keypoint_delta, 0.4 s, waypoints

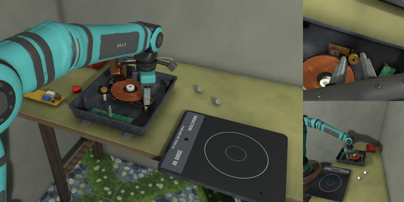R -10 583 806, 0 100 0, 13 0 -99, 31. Base. Camera 639, 1 59 80, 100 -1 0

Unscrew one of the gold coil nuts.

R500501499546499486457500519 B500500500
